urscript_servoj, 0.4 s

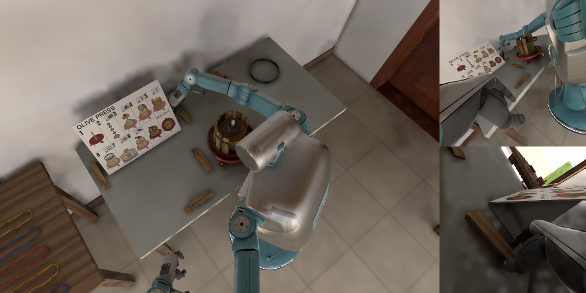R joints 82 24 -48 47 80 -67 -66, 726 -216 757, 19 -7 -98, 35 94 0, 14, tips 15 26 124, 15 66 126, 6 43 74. L joints 94 123 -69 113 142 -90 -49, 261 442 945, -26 -22 -94, -64 77 0, 20, tips 15 -23 124, 15 -72 126, 6 -43 74. Torso joints 147. Base. Camera 114 457 2107, 20 -39 -90, -88 -48 1
servoj([1.4324, 0.4212, -0.8389, 0.8193, 1.3889, -1.1666, -1.1432]) # right
rq_move(219) # right
set_thumb([0.015, 0.026, 0.124]) # right
set_index([0.015, 0.066, 0.126]) # right
set_middle([0.006, 0.043, 0.074]) # right
servoj([1.6367, 2.1497, -1.1992, 1.9765, 2.4739, -1.5703, -0.8536]) # left
rq_move(202) # left
set_thumb([0.015, -0.023, 0.124]) # left
set_index([0.015, -0.072, 0.126]) # left
set_middle([0.006, -0.043, 0.074]) # left
set_torso([0.147])
set_base([0.000, 0.000, 0.0000])

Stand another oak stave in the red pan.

servoj([1.4366, 0.4357, -0.8383, 0.8588, 1.3843, -1.1822, -1.1117]) # right
rq_move(255) # right
set_thumb([0.015, 0.033, 0.123]) # right
set_index([0.016, 0.059, 0.125]) # right
set_middle([0.006, 0.043, 0.069]) # right
set_middle([0.006, -0.044, 0.074]) # left
set_base([0.000, 0.000, -0.0001])
